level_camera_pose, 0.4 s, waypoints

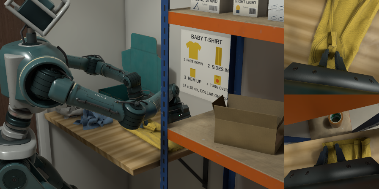R 163 732 1606, 26 93 -27, -76 3 -64, 24. L -1 726 1776, 23 97 -4, -74 15 -66, 21. Base. Camera 754, 0 31 95, 100 1 0
R541683652526593473424503436024 L500681694523597496426515434021 B500500500

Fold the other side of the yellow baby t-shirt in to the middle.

R541683652515592464420490441030 L498681693510598484423497436035
